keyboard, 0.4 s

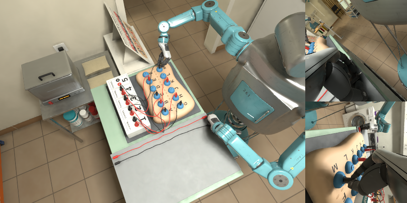R 14 943 730, -46 81 -35, 56 -4 -83, 0, tips 14 37 124, 16 57 126, 7 45 63. L 303 1041 358, 0 100 0, 22 0 -97, 14, tips 17 -26 106, 18 -67 108, 6 -43 74. Base. Camera 1896, -3 89 45, 100 3 0

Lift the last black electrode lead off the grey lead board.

R> d1 r3 s1 L> f2 x2 thumb 1 -8 -1 index 0 5 0 middle 0 0 -1
